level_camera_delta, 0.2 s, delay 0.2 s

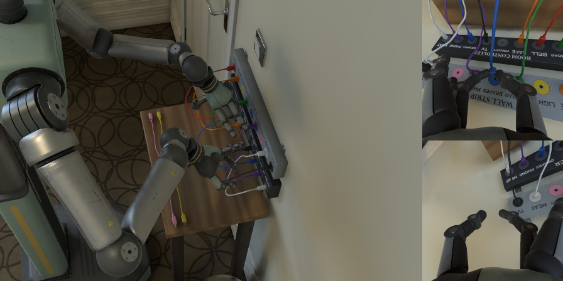R 114 1281 773, 72 69 -4, 18 -13 98, 22, tips 0 -21 145, 23 103 129, 0 19 146, -23 102 130. L 135 1319 1039, 59 80 -9, -7 16 98, 6, tips 0 13 144, 23 -81 144, 0 -11 146, -23 -78 145. Base. Camera 1551, 3 82 58, 100 -4 0

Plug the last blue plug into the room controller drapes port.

R500500500500500500500t500500500i500500500m500501500r500502498 L506500502500500500494t500469481i500500500m500545465r500500500 B500500500
